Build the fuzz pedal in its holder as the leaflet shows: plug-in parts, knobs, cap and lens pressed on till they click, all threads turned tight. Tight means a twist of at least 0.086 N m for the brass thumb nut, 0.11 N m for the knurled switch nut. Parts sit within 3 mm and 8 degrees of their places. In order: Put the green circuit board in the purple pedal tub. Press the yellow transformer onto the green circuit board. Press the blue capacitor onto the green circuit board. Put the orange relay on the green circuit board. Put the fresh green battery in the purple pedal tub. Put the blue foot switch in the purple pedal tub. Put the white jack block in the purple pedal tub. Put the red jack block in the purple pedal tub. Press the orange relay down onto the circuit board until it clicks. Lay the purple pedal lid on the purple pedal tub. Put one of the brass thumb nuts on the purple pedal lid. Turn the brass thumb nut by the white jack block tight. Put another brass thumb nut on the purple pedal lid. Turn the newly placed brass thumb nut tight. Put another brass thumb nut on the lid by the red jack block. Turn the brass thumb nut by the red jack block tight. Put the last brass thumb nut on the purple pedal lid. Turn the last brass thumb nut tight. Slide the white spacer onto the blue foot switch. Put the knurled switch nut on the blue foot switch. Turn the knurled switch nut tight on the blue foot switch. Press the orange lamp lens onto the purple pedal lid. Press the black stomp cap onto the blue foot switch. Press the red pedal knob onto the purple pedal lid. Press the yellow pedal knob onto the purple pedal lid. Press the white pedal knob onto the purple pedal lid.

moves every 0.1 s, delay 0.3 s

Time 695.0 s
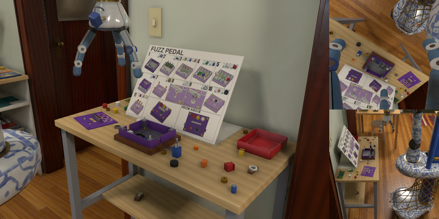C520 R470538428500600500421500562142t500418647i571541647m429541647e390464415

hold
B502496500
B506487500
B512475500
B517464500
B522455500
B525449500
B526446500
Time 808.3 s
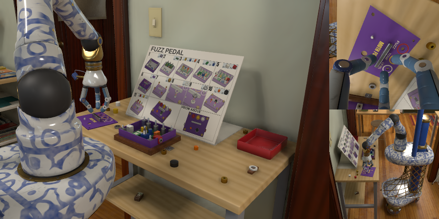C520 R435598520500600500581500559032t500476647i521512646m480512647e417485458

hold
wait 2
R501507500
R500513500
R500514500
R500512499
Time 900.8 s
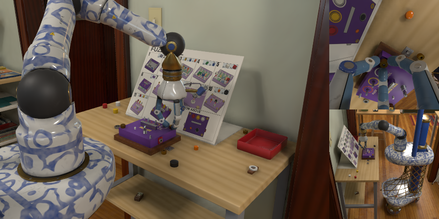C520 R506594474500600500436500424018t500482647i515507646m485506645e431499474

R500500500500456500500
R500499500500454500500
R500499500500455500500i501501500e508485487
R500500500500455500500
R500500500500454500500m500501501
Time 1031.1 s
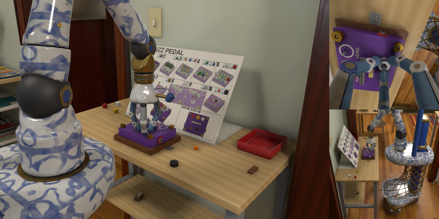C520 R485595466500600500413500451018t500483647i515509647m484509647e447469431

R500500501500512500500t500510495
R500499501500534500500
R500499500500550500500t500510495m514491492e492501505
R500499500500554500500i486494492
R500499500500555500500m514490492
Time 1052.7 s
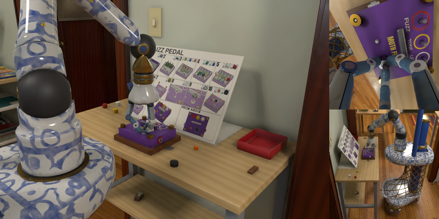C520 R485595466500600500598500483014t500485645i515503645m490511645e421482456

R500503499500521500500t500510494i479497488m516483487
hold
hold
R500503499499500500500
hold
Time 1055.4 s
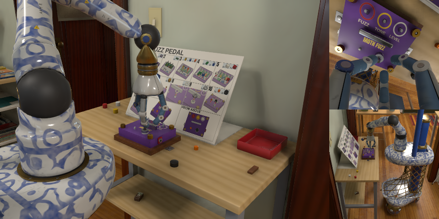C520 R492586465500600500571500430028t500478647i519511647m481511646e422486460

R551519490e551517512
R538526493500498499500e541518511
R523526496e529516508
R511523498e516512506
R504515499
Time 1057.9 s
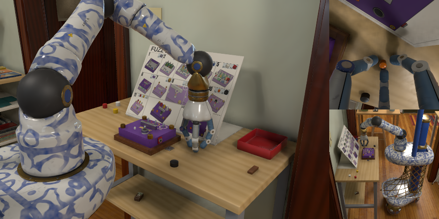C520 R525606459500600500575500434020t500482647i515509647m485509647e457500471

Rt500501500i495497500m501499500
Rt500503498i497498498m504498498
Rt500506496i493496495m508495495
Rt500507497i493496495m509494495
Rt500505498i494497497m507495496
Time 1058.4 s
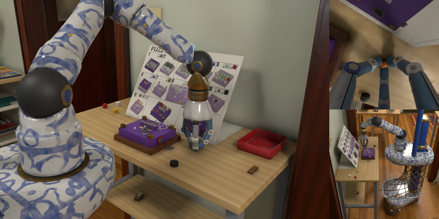C520 R525606459500600500575500434011t500486648i511506648m488507648e457500471

hold
hold
R500492500
R498482500
R491472502500501500500e482487495
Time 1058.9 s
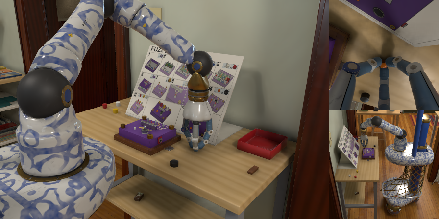C520 R525606459500600500575500434010t500487647i510506647m488507647e457500471

R483466505500502500500e472483493
R469465510500503501500t500506497i493496496m508495496e460481491
R457469514499504501500t500507497i492496496m509494495
R448478516499505501500
R445487518499506501500
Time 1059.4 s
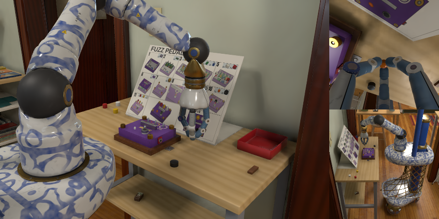C520 R521595460500600500574500433010t500487647i510506647m488507647e449494469

R444496518499506501500e446499490
R445503517499506501500
R452510515499505501500
R463515511499504501500
R477517507
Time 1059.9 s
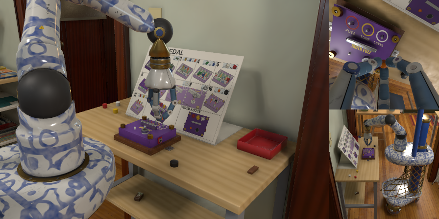C520 R491585469500600499567499426009t500487647i510506647m488507647e415488460

R489515504500501501500
R496509501500501501500
hold
hold
hold
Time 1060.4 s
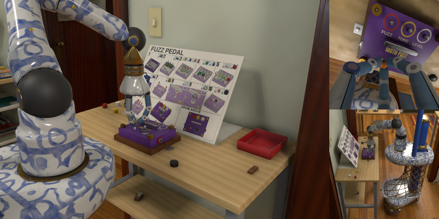C520 R477592473500600498563498422009t500487647i510506647m488507647e407491460

R501503500499500501500
R500506500
R500507501
R500505500499500500500
hold
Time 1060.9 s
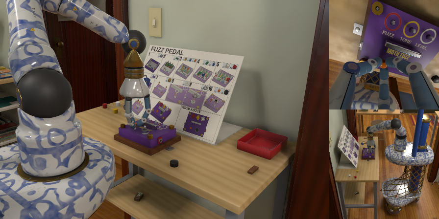C520 R477594473499600497563499422009t500487647i510506647m488507647e407492461

hold
Rt500505498i494497497m507495496
Rt500502499i498499499m502498499
Rt500499500i501500500m499500500
Rt500499500i501501500m499501500
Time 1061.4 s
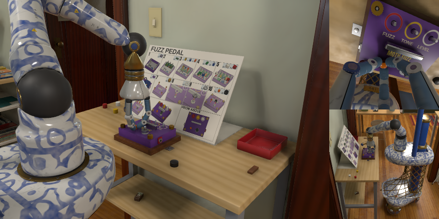C520 R477595473498600496563498422009t500487647i510506647m488507647e408493462

Rt500498500i502501500m499501500
Rt500498500i502501500m498501500
Rt500496500i503502500m497502500
Rt500496500
Rt500496500
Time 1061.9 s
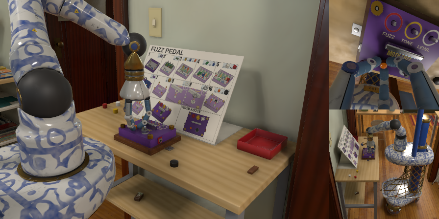C520 R477595473498600496563498422014t500485647i512507647m487508647e408493462

hold
Rt500499500
Rt500501500
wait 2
R499497500502500499500t500501500
R499493499504500498500
R499491499i501501500
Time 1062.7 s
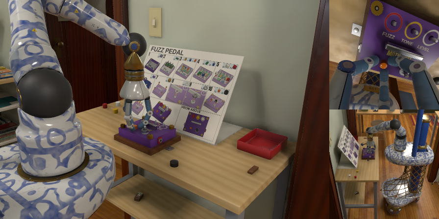C520 R477595473498600496563498422020t500481647i514508647m484509647e408493462

R500491500
Rm500500499
R500498500
hold
hold
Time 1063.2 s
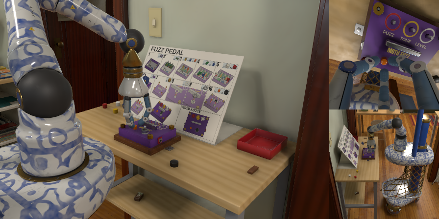C520 R477592473500600500563500422020t500482647i515509647m484509647e406490458

Rt500503500i497498500m502499500
Rt500505500i495497500m504498500
Rt500505500
Rt500505500i495497500m504497500
Rt500505500i495497500m504497500
Rt500505500i495497500m504497500
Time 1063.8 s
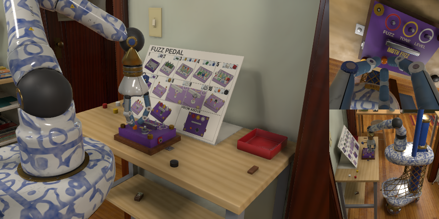C520 R477591473500600500563500422014t500486647i512507647m486508646e406490458

Rt500505500i495497500m504498500
Rt500505500i496497499m504498500
Rm505498500
R500502500t500503499i496497498m502499499
R500504500t500506497i492495496m506497497e500503504
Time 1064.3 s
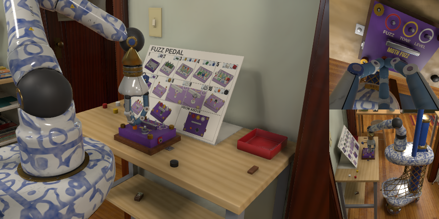C520 R477591473500600500563500422001t500492647i507504648m491505647e406490458

R500505500e500504504
R500505499t500508496i489493494m509495495e501502503
R500507499t500509495i488492493m510494494e502502503
R500509500t500510495i487492492m511493493e502503504
Ri486491491m512493492e502503503
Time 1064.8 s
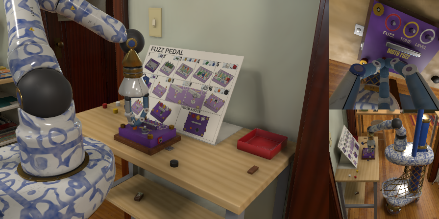C520 R477593473500600500563500422000t500494647i506504648m493505647e406491459

Rt500511495i485490491m513492492
R499504500t500512494i484490490m514492491
R499500499t500513493i483489489m515491490
R500496499t500513492i482488487m516490489
R500493499t500514492i481488487m517490489
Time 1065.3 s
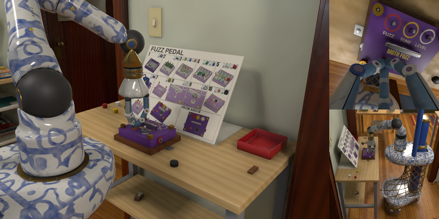C520 R477593474500600500563500422000t500494647i506504648m492505647e407491459

R499494500t500514492i481488487m516490489
Rt500515491i481488486m518490488
R500499500t500516491i480487485m518489487
Rt500517490i479486484m519488486
R501499499
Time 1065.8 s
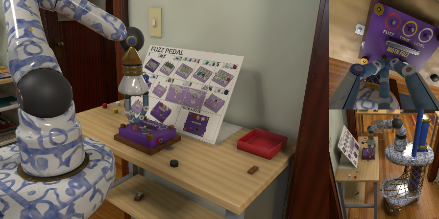C520 R477591473500600500563500422000t500495647i505504648m494504646e406490458

R503496497t500508494i487491489m512493491
R505493494t500492498i504501496m497502497
R509492488t500486499i516508499m485509500
R514494481500501500500t500483501i516510501m485509502
R521495474500502500500t500487501i513508502
R525496468500502500500t500493501e524494503
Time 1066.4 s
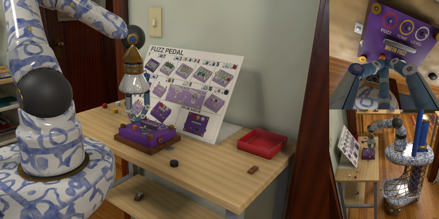C520 R478589471500600500563500422002t500491645i507504645m492504644e407488457

R528499465500502500500t500498500i502501500m498501500
R528502464499502500500
R529504464499502500500
R528507465500503499500
R526511467e538500503
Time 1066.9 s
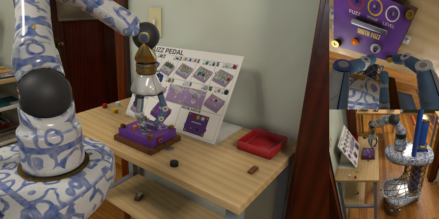C520 R489587458500600501560501420034t500475647i522513647m479513647e418485458

R523513470499502499500
R518515477
R513515484
R507514491500501500500
R503512496
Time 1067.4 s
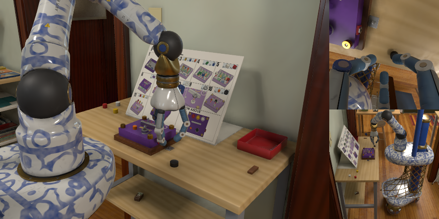C520 R505592438500600500556500417034t500475646i522513647m478513647e443484459

R501507499
hold
hold
hold
hold
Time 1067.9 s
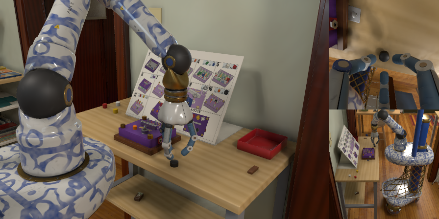C520 R508598434499600500556500417034t500475646i522513647m478513647e449485460

R500506500
R500513500
R500514500
R500511500
R500509500
R500507500
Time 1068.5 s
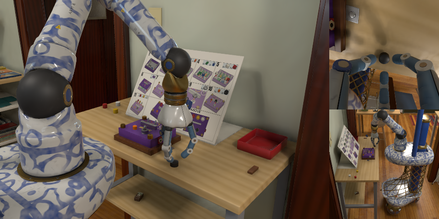C520 R508602435499600500556500417034t500475646i522513647m478513647e452487461

R500504500
R500501500500500499500
hold
hold
Rt500502500i498498500m502498500
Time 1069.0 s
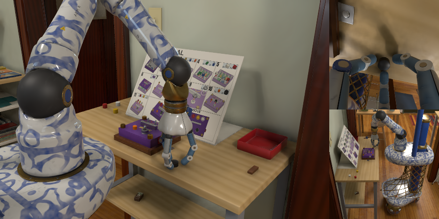C520 R508606435500600500556500417034t500475646i522513647m478513647e454488461

Rt500504500i496497500m504497500
Rt500504500i496497500
Rt500504500i495497500m505498500
Rt500504500i495498500m505498500
Rt500504500i495498500m505498500
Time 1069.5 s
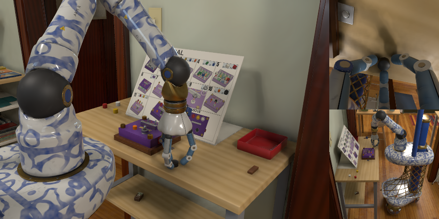C520 R508606435500600500556500417028t500478646i520511647m481511647e454488461

Rt500501500i499499499m501499499
Rt500503498i495497497m505497497
Rt500506497i491494495m509494495
Rt500508496i489494494m511493494
hold
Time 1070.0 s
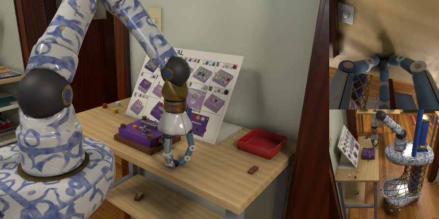C520 R508606435500600500556500417021t500481647i516509647m484509647e454488461

Rm510494495
Ri490494495
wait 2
R499492500
R499483501
R495473507e475492497
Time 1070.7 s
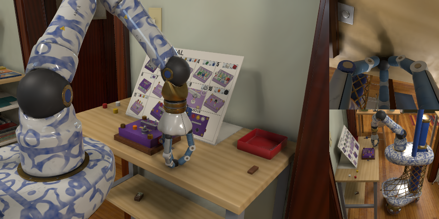C520 R508606435500600500556500417019t500482646i515508646m485508646e454488461

R491467514500501500500
R482466526499502501500
R475470536499503501500
R470479543500503501500
R468488545500504501500
